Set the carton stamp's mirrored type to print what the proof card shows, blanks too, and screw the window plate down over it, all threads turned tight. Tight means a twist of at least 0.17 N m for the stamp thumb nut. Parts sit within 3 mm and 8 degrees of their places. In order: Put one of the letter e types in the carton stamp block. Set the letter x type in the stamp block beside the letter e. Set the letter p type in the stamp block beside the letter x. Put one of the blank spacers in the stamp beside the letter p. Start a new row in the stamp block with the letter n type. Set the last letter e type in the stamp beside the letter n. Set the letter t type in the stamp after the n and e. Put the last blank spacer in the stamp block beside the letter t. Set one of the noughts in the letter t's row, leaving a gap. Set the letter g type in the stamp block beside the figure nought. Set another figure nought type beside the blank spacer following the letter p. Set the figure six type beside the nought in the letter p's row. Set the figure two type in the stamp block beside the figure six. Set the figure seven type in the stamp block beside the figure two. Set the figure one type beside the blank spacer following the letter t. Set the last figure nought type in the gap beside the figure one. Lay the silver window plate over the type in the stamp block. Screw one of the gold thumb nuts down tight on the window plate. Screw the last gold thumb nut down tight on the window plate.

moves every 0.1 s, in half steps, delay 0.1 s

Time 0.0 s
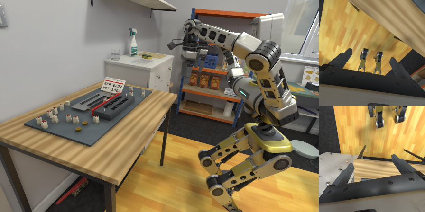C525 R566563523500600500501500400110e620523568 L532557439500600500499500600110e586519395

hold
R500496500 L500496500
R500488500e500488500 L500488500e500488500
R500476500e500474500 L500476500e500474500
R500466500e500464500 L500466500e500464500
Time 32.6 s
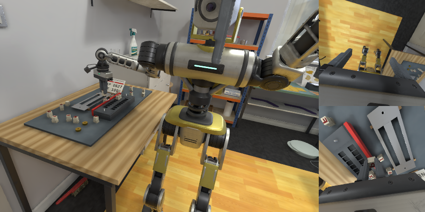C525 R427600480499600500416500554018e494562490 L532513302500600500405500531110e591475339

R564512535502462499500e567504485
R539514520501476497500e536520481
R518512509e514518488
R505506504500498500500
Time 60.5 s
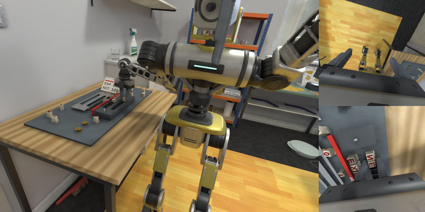C525 R452612488500600500595500470026e521574475 L532513302500600500405500531110e591475339

R498482501
R496470498
R484468487500498500500
R469474475500496500504
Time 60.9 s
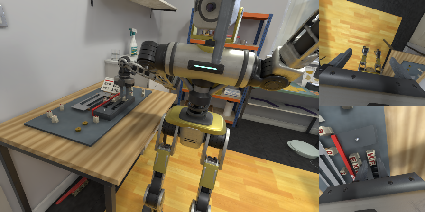C525 R452608488500600500595500470026e521572476 L532513302500600500405500531110e591475339

R447486456500494500500
R430496441500494500500
R415500429500492500500e410510519
R409500424500492500500e399498521
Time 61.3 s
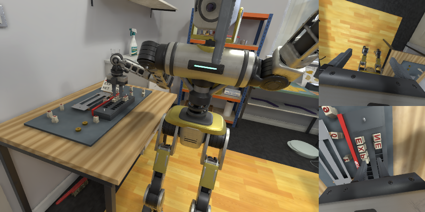C525 R441605479500600500596500473030e509574480 L532513302500600500405500531110e591475339

R408500422500492500500e391498513
R406500420498492501500
R405500422498492501500e386486499
R405500422500490500500e387476493
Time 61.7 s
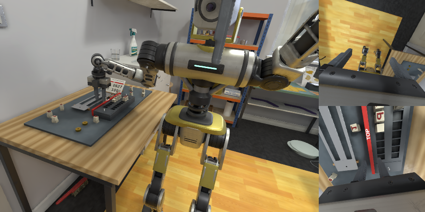C525 R421605462500600500598500479030e485574483 L532513302500600500405500531110e591475339

R408500422500490500500e391484476
R406500420498490501500
R405500422499492503500
R409502424499492503500
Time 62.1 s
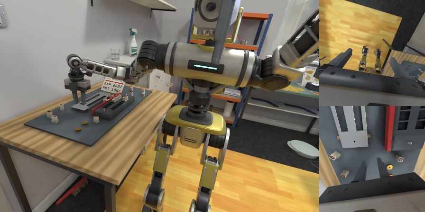C525 R400605445501600500599499487030e460570478 L532513302500600500405500531110e591475339

R420510433500492500500
R432520444498494501500
R453526462499496503500
R471526478499496503500
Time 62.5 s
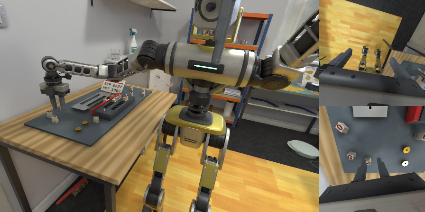C525 R384606431501600500600499491030e442565467 L532513302500600500405500531110e591475339

R486518490
hold
hold
hold
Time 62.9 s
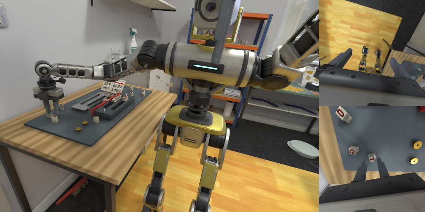C525 R378611427500600500600500493030e439565464 L532513302500600500405500531110e591475339

hold
R501520502500502500500
R501538502
R500536500
R502524499
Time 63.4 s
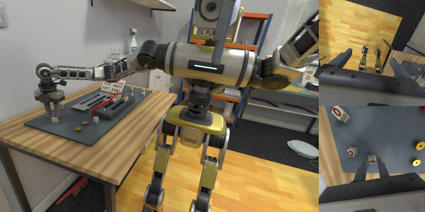C525 R378614427500600500600500493030e440566464 L532513302500600500405500531110e591475339

R502514499
R500506500500500500483
hold
hold
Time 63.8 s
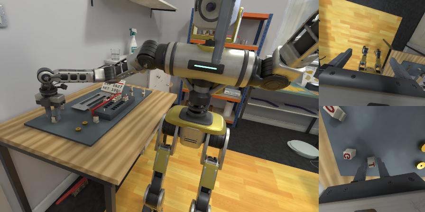C525 R379619427500600500600500493019e441567464 L532513302500600500405500531110e591475339

R500500500
R500498500
R500486500
R501468502
R505446504500496500500
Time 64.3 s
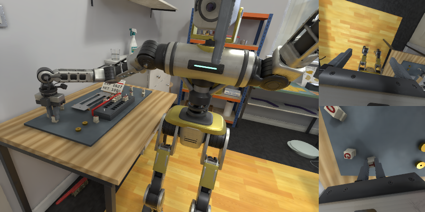C525 R378617427500600500600500493017e440567464 L532513302500600500405500531110e591475339

R510430508500488500500
R524434518500472500500
R540448531501454497500
R559470545501436497500
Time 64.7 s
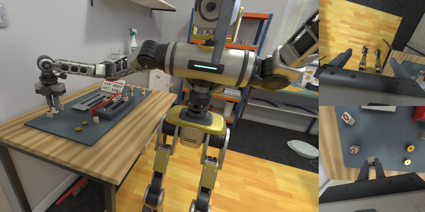C525 R381604429499600500600501503017e441564467 L532513301500600500405500531110e591475339

R569488553500422500500
R575498558500414500500
R575502558502412499500
R575502558501412497500
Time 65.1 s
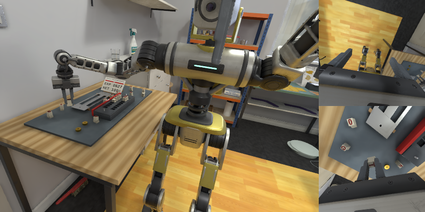C525 R395600440499600500583501556017e454563478 L532513302500600500405500531110e591475339

R575500558499412498500
R575500558500412500500e592504530
R575500558500412500500e594504522
R575500558499412498500e594504515
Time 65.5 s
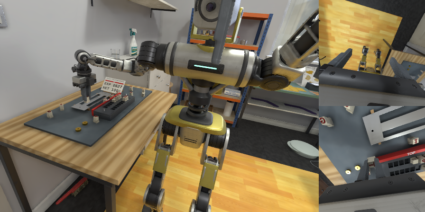C525 R412600453499600500530500595017e473562488 L532513302500600500405500531110e591475339

R576500560502412499500e597504508
R575502558502412499500e597508498
R575502558500412500500e596492496
R575500558499412498500e597484494
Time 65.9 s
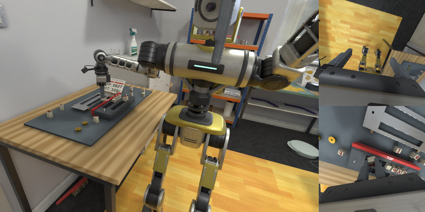C525 R427600464499600500473500596017e495563489 L532513302500600500405500531110e591475339

R574500557500414500500e590490484
R568502551500422500500e578496477
R559506545502432499500e566500476
R541512533502450499500e542510477
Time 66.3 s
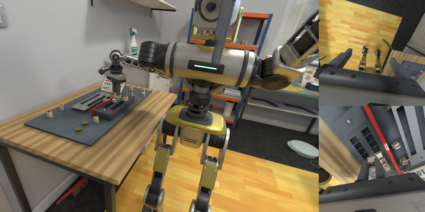C525 R445600478499600500416500555017e515561486 L532513302500600500405500531110e591475339

R522514519500470500500e522522478
R510510508500486500500e508516487
Re499506496
hold
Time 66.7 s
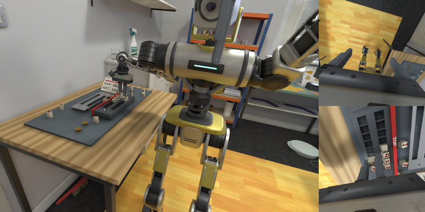C525 R451602483499600500405500531017e521563482 L532513302500600500405500531110e591475339

hold
hold
R500504500
R500510500
R500512500
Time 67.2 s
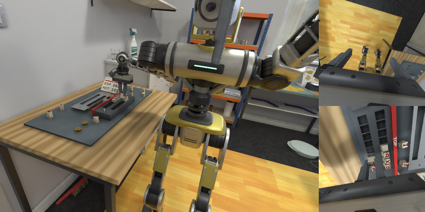C525 R451603483500600500405500531017e521564482 L532513302500600500405500531110e591475339

R500512500500498500500
R500512500
R500510500
R502510499
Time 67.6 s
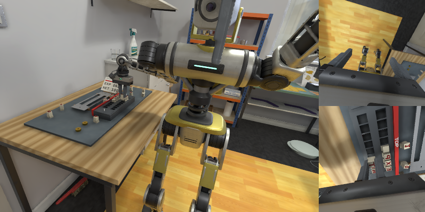C525 R451605483500600500405500530017e522565481 L532513302500600500405500531110e591475339

R502512499
R500512500
R500512500
R500512500
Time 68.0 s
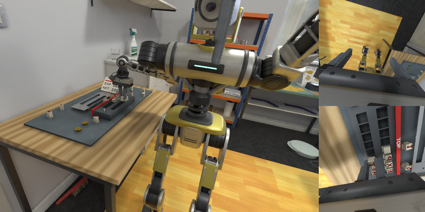C525 R451608483500600500405500530017e522566480 L532513302500600500405500531110e591475339

R500510500
R500510500
R500512500
R499510498
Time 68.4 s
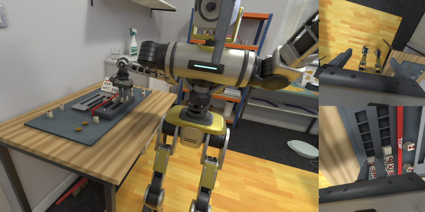C525 R451610483500600500405500531017e522566480 L532513302500600500405500531110e591475339

R499506498
hold
hold
R499500498500500500510
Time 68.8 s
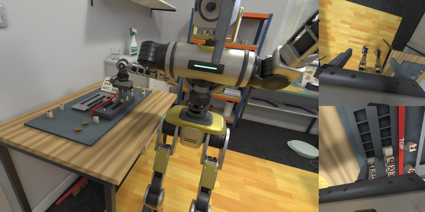C525 R451612483500600500405500531017e522567479 L532513302500600500405500531110e591475339

R499500498500500500509
hold
hold
hold
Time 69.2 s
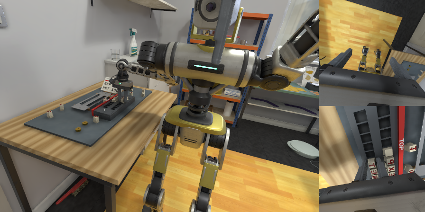C525 R451612483500600500405500531027e522567479 L532513302500600500405500531110e591475339

R501490502
R501474502
R504468509500508500500
R510470519499518498504
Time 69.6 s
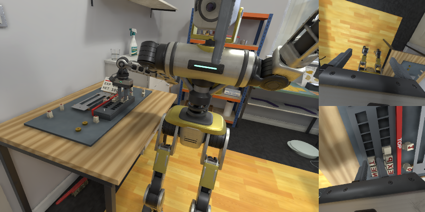C525 R451608483500600500405500531026e522566480 L532513302500600500405500531110e591475339

R522480536499534498500e514496496
R531490558500552500500e521500488
R539498573500566500500e521510481
R545500583500576500500e512522478
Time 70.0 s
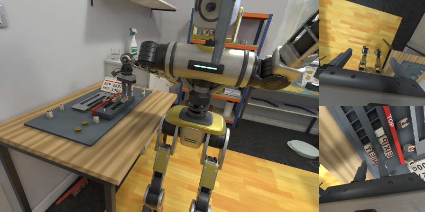C525 R455605491500600500416500554030e525564479 L532513302500600500405500531110e591475339

R549502588500580500500e509518484
R550502589502580499500e506504494
R550500589502580499500e501496502
R547500589502582499500e497494507
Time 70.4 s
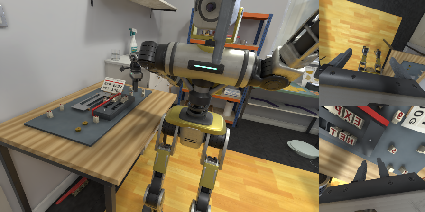C525 R467605512500600499467501595030e527567476 L532513302500600500405500531110e591475339

R543506582502574499500e491496508
R538516571502564499500e488498508
R528524553502548499500e491502504
R518528534503530501500e491508501
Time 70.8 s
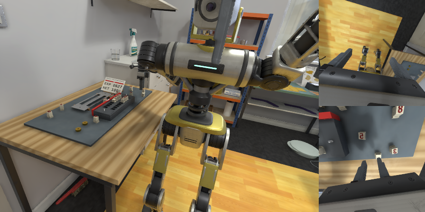C525 R475607527500600499516501599030e525566478 L532513302500600500405500531110e591475339

R508520519503516501500
R503510508
R501502502
hold
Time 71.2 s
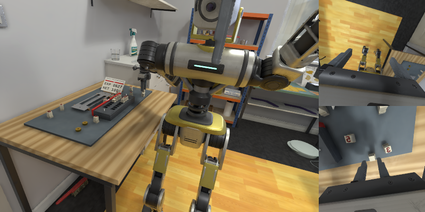C525 R478611532500600500531500595030e524567478 L532513302500600500405500531110e591475339

hold
hold
R500520500500502500500
R500538500
R500536500
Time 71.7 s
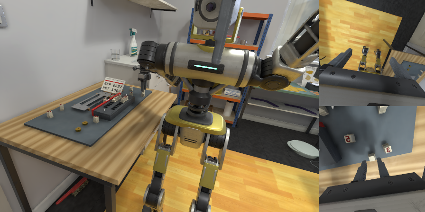C525 R478612532500600500531500595030e524568478 L532513302500600500405500531110e591475339

R498524501
R500514500
R500506500500502500483
hold
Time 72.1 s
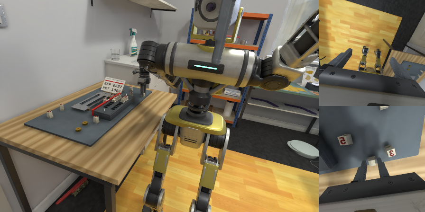C525 R478618532500600500531500595030e524570477 L532513302500600500405500531110e591475339

hold
hold
R500498500
R500486500
R500468500500498500500
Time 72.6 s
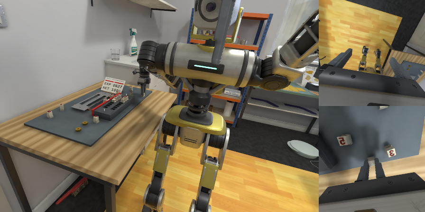C525 R478618532500600500532500595017e523570477 L532513302500600500405500531110e591475339

R497446495500494500500e506484508
R493430486500488500500e506482508
R482434466500472500500
R470446443500454500500
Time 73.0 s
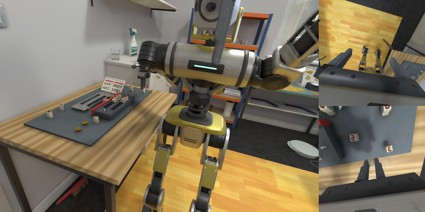C525 R477608531500600500528500596017e525566478 L532513302500600500405500531110e591475339

R459470419499434498500
R450490403497420499500e504508492
R446500397497414499500e498514494
R444500393497412499500e490512499
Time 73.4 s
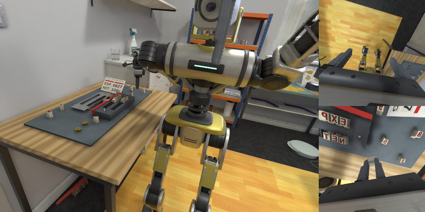C525 R467600512500600501473500596017e527565477 L532513302500600500405500531110e591475339

R443500392498412501500
R442502394498414501500
R449504404498422501500
R456506419498432501500e467510512
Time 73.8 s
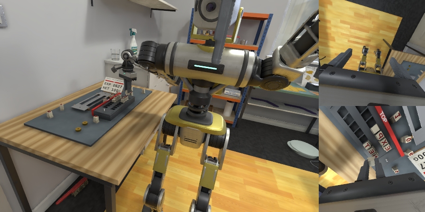C525 R456600492500600501425500566017e524567479 L532513302500600500405500531110e591475339

R469512442498450501500e471512507
R481514464499470498500e481510503
R492510484500486500500
R497504495
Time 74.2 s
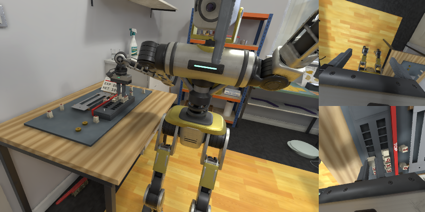C525 R449602478500600500405500531017e518568480 L532513302500600500405500531110e591475339

hold
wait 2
R500504500
R500510500
R500512500
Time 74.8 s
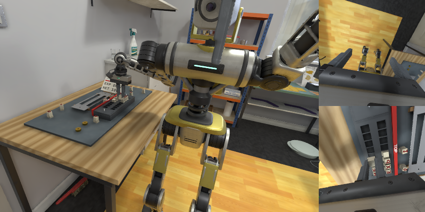C525 R449603478500600500405500531017e518569480 L532513302500600500405500531110e591475339

R500512500
R500512500
R500510500
R500510500
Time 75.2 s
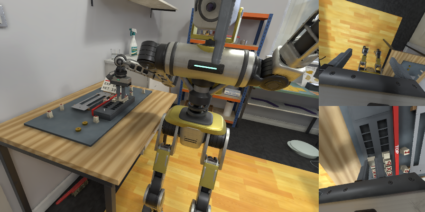C525 R449605478500600500405500531017e519570479 L532513302500600500405500531110e591475339

R500512500
R500512500
R500512500
R500510500
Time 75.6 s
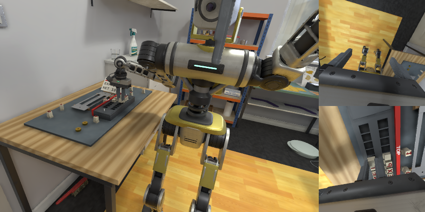C525 R449608478500600500405500531017e519570479 L532513302500600500405500531110e591475339

R500510500
R500512500
R500512500
R500510500
